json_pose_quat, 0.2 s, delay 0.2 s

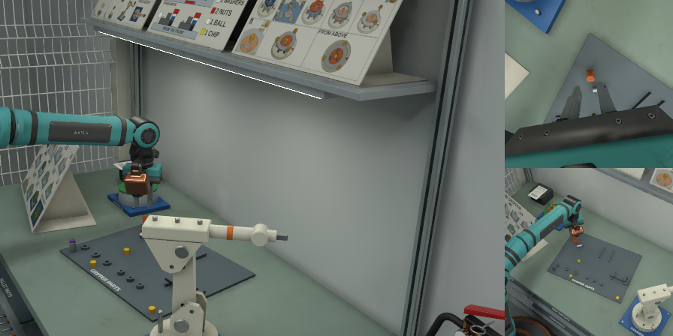R 694 -208 104, 1 0 -100, 55 -83 0, 29. Base. Camera -455 -1405 797, 78 54 -33, 58 -81 4
{"arm": {"position": [0.694, -0.208, 0.104], "rotation": [0.000, -0.957, -0.289, -0.003], "gripper": 0.029}, "base": [0.000, 0.000, 0.000]}

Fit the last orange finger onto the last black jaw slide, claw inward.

{"arm": {"position": [0.689, -0.215, 0.076], "rotation": [-0.001, -0.975, -0.222, 0.001]}}
